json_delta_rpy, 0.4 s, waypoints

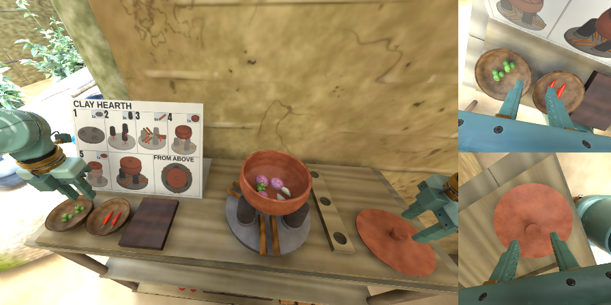R 398 -413 903, 1 1 -100, -96 26 -1, 48. L 412 427 905, 0 -1 -100, 13 -99 1, 35. Base. Head 5 41. Camera 193 7 1281, 75 6 -66, 8 -100 0

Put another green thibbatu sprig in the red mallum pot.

{"right": {"position": {"x": 0.2, "y": -0.2, "z": -0.2}, "rotation": {"roll": -0.1, "pitch": 0.0, "yaw": 0.0}}, "left": {"position": {"x": -4.7, "y": 57.5, "z": -16.5}, "rotation": {"roll": 0.5, "pitch": 0.1, "yaw": -2.5}}}
